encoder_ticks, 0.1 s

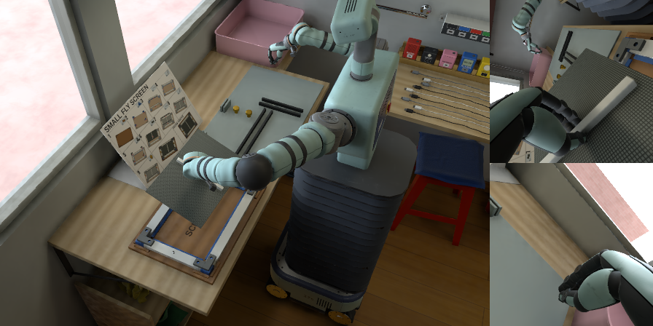R joints 5 54 3 114 64 -77 43, 457 -399 128, 11 0 -99, 99 0 11, 0, tips 13 37 104, 18 44 105, 4 41 105. L joints 98 94 -123 110 -35 35 55, 427 330 169, 37 -2 -93, 2 100 -1, 7, tips 13 -30 104, 19 -48 105, 4 -49 105. Torso joints 289. Base. Camera -138 1202 1384, 28 -60 -75, -91 -42 0
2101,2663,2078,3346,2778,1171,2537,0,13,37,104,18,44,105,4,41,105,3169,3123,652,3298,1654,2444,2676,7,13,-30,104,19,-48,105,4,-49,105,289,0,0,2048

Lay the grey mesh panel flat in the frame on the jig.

2103,2663,2078,3345,2778,1171,2537,0,12,39,103,18,42,104,3,40,104,3134,3096,638,3185,1639,2603,2624,0,15,-48,96,17,-35,99,4,-44,103,289,0,0,2048
